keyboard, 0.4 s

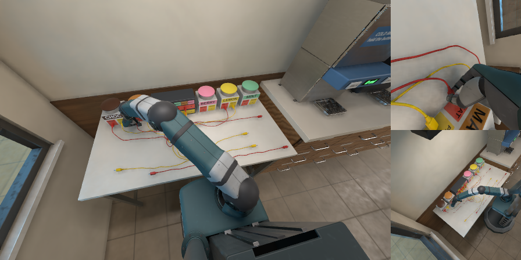R -399 698 545, 20 81 55, -89 39 -24, 2, tips 17 35 124, 16 58 126, 7 45 62. Base. Head -12 55. Camera 733, 0 82 57, 100 0 0

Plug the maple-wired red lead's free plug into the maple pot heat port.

> a1 w9 x2
